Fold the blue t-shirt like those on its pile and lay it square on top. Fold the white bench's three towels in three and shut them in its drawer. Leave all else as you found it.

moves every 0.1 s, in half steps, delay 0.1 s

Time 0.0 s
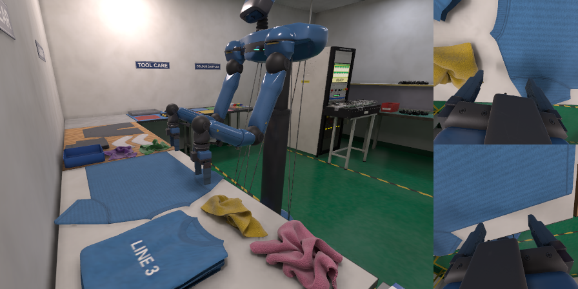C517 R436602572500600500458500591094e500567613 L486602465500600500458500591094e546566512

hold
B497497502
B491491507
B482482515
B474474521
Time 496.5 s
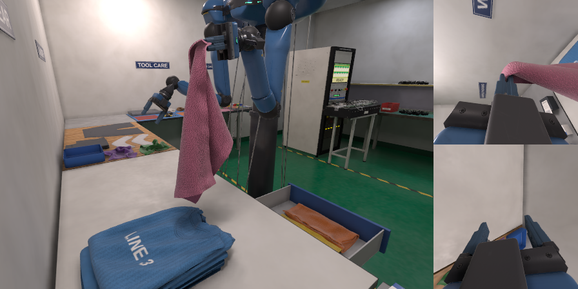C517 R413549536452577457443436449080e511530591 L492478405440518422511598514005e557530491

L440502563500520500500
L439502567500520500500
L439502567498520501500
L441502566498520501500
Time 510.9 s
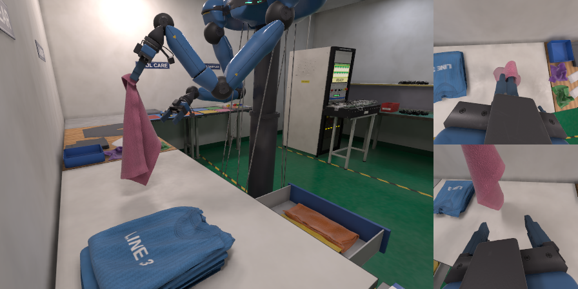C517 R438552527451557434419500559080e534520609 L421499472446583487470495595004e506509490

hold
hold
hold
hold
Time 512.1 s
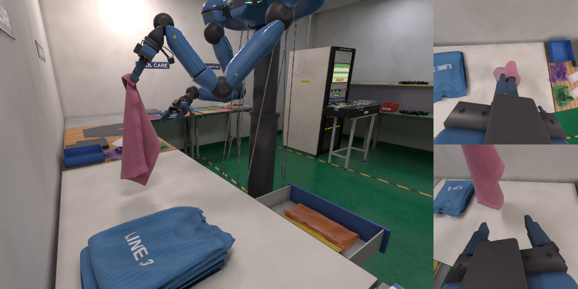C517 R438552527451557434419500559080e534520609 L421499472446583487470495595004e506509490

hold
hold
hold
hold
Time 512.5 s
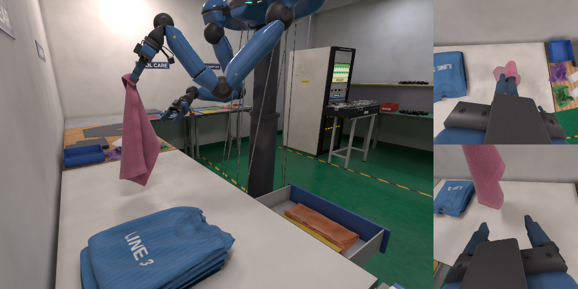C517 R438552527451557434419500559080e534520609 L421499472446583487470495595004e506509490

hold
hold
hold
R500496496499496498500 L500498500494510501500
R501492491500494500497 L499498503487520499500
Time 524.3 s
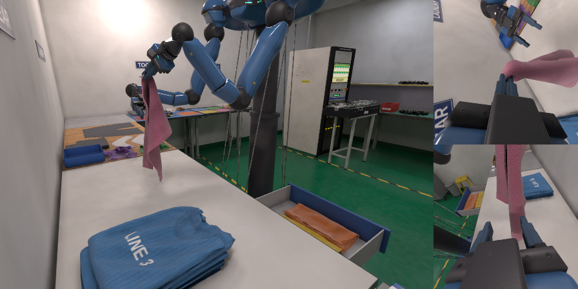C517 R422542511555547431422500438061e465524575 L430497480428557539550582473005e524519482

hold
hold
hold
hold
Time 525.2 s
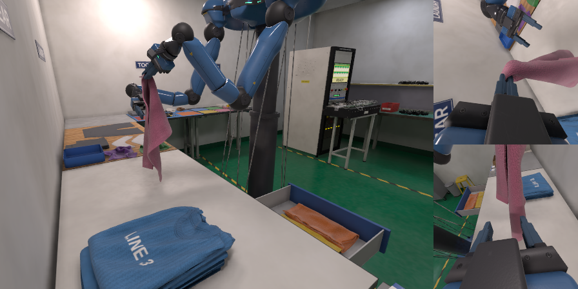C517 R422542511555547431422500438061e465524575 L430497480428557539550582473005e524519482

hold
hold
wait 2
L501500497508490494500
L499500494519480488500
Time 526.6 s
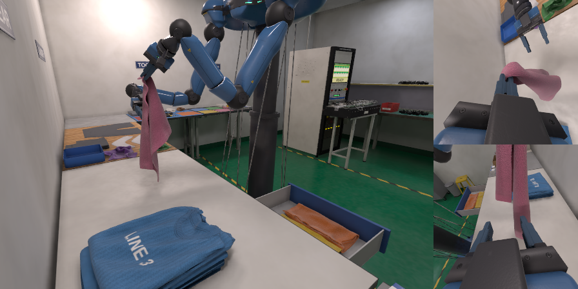C517 R422542511555547431422500438061e465524575 L430497476430563533571567522004e522517481

L499500494522478484500
L499500492522478486500
L499500492522476486500
L499500494522476484500
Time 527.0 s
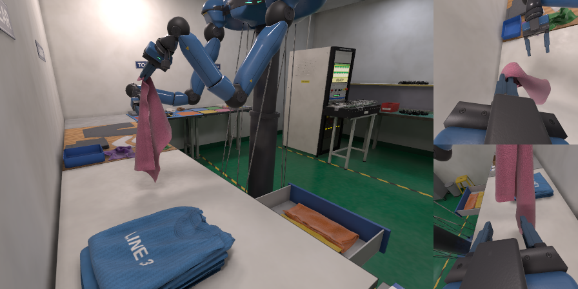C517 R422542511555547431422500438061e465524575 L429498474432566532572553545004e520516480

L499500494522476484500
L499500492523476484500
L499498492523478484500
L499498492522478484500
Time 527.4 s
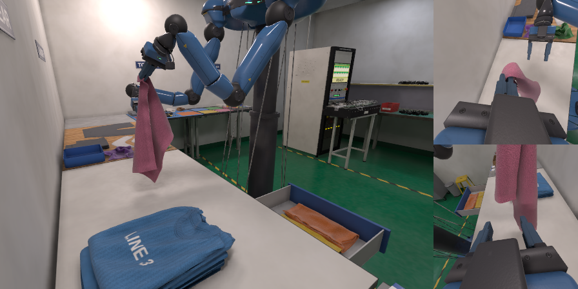C517 R422542511555547431422500438061e465524575 L429498473434569531567535565004e518515479

L501500491522476484500
L499500494522476484500
L499500494522476486500
L499500494522476486500
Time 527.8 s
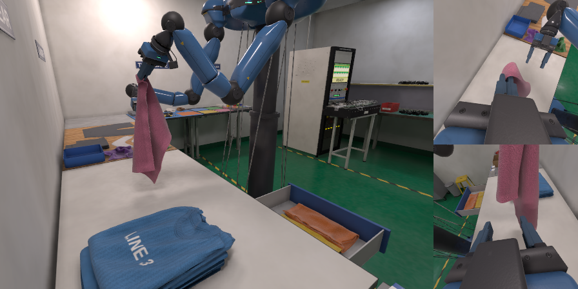C517 R422542511555547431422500438061e465524575 L429498471437571531557515581004e516513477

L499500492522478484500
L499500494522480484500
L500500496513486490500
hold
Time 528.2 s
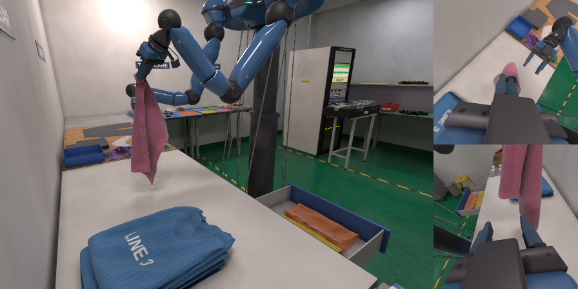C517 R422542511555547431422500438061e465524575 L428498469440573533544496590004e514511476

hold
hold
hold
hold
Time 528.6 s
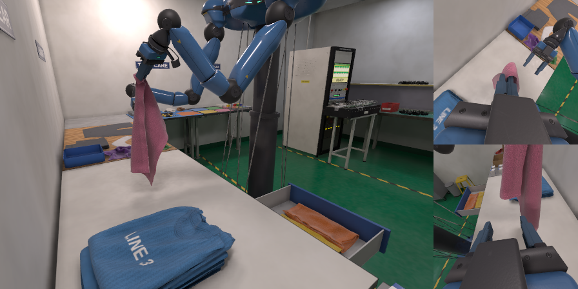C517 R422542511555547431422500438061e465524575 L428498469440574532543496590004e514511476

hold
hold
hold
hold
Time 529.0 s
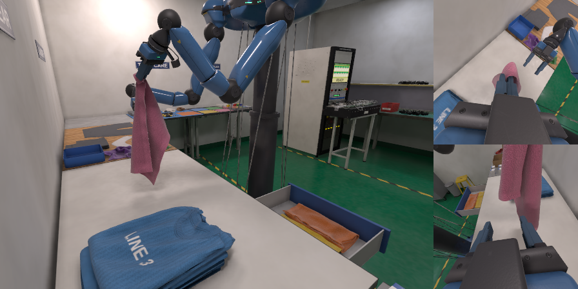C517 R422542511555547431422500438061e465524575 L428498469440574532543496590004e514511476

hold
hold
hold
hold
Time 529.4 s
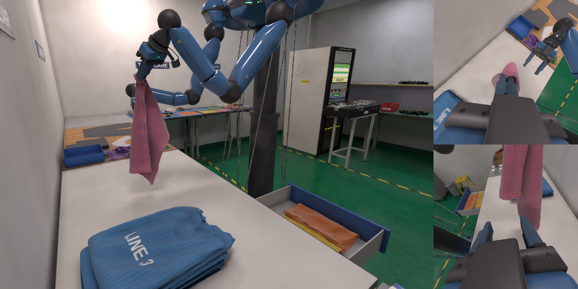C517 R422542511555547431422500438061e465524575 L428498469440574532543496590004e514511476

hold
hold
hold
hold
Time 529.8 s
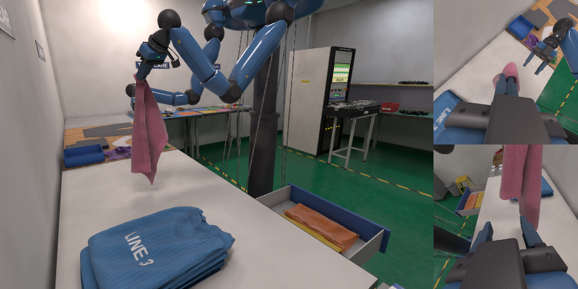C517 R422542511555547431422500438061e465524575 L428498469440574532543496590004e514511476

hold
hold
hold
hold
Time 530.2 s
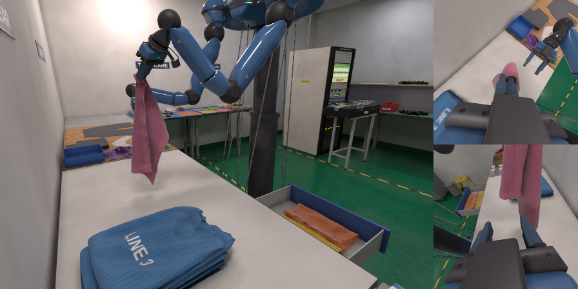C517 R422542511555547431422500438061e465524575 L428498469440574532543496590004e514511476

hold
hold
hold
hold
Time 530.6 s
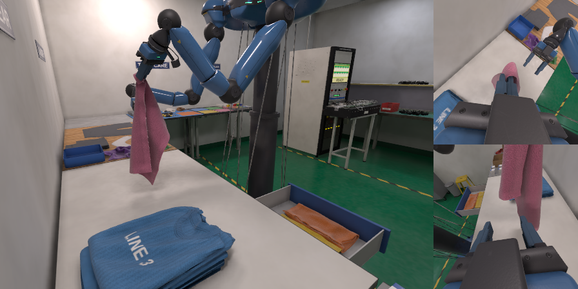C517 R422542511555547431422500438061e465524575 L428498469440574532543496590004e514511476

hold
hold
hold
hold
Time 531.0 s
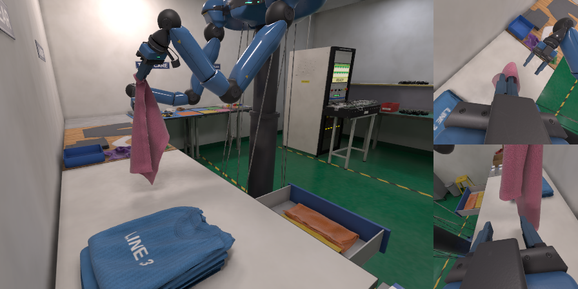C517 R422542511555547431422500438061e465524575 L428498469440574532543496590004e514511476

hold
hold
hold
hold
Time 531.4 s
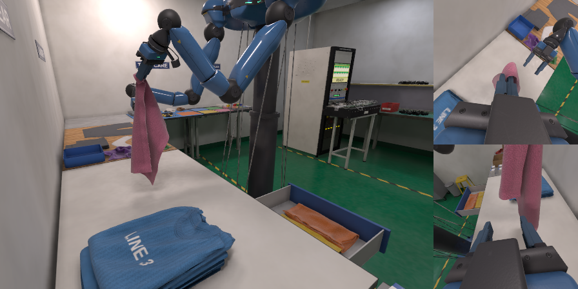C517 R422542511555547431422500438061e465524575 L428498469440574532543496590004e514511476

hold
hold
hold
hold
R485504517501504508500 L464500502501498502500
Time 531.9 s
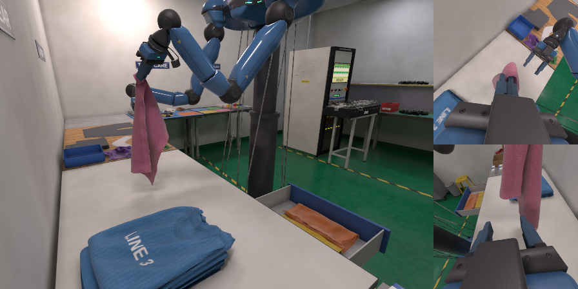C517 R422542511555547431422500438061e465524575 L428498469440574532543496590004e514511476

R471508534503508516500 L428500504499498503500
R466510543504508520500 L420502506496498502500
R468510542504506520500 L426504510496498502500
R472510540503506518500 L437506510496496502500
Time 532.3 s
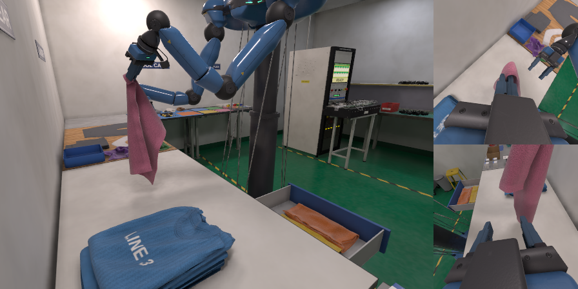C517 R417543517547554430419493441061e466525577 L416499470440573531543497590004e508507476

R476510536505506517500 L447508507494496502500
R480510530506506519500 L459508506
R482514525506506519497 L468510507497498503500
R485516521509506516500 L478510505495496504500
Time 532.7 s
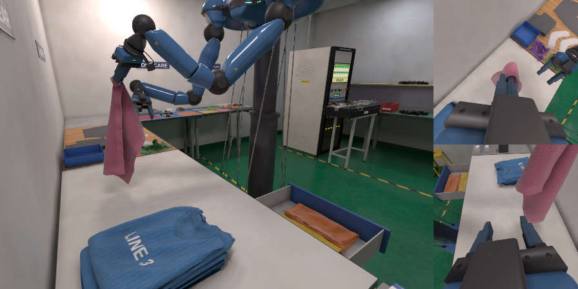C517 R411546526535562430418484445061e467525580 L404501472439574528542500591004e503502478

R485514521514506513500 L486514504
R487516521519506514500 L498518505497498499500
R488520518518506512500 L509524507497498497500
R490522517518506512500 L520532511498498496500
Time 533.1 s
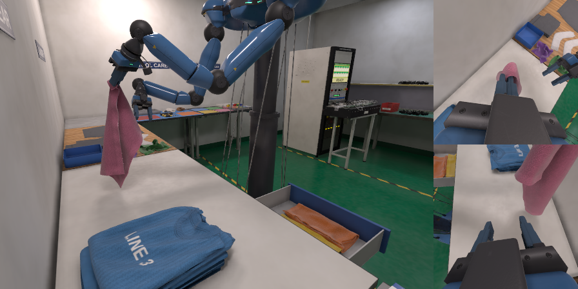C517 R407550530524572436418480446058e470526581 L401504473437574525540503591004e502503480

R490520517518504512500 L529542516498500496500
R489522515518504512500 L535548520498500496500
R491524515519506514500 L538552523498500496500
R493526514519506514500 L541554524498500494500
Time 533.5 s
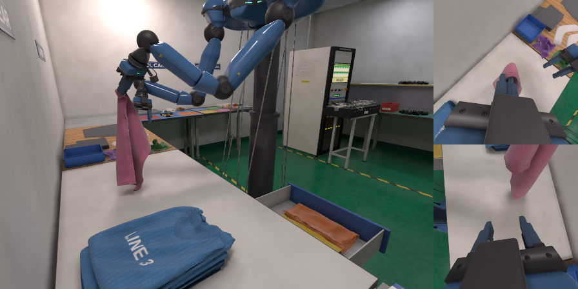C517 R405555534515583446418480447058e472527580 L406513477439576524540503591004e508509483

R494528511520506511497 L543554525
R493528509520506511497 L543552525498498496500
R495530509518504512500 L543552525499498494500
R498532505518504512500 L541548524499500494500
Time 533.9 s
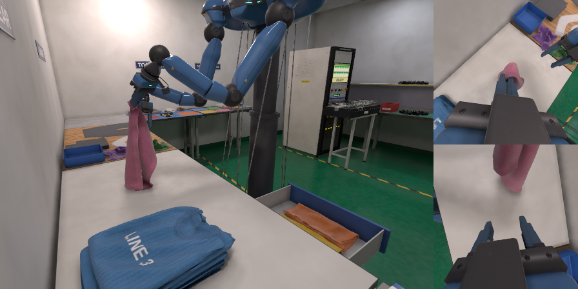C517 R403561537505591458417481448058e475528580 L416526482442578522540504591004e518517488

R499530503516504513500 L542546521498500496500
R498516501510504509500 L544546521498500496500
R501504502 L546546522498500494500
L547546524498498494500
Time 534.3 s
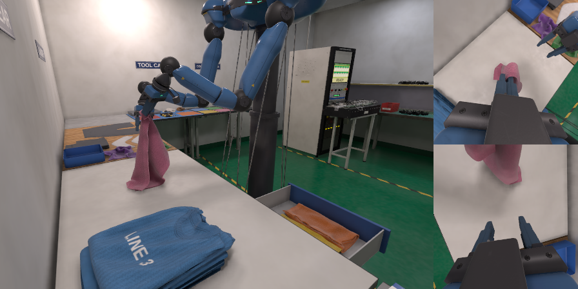C517 R403567538497595469417480448055e479529579 L425536487445580522541503591004e528523492

L550546525498498494500
L551544522498500494500
L551542522499500494500
L550542520499500494500
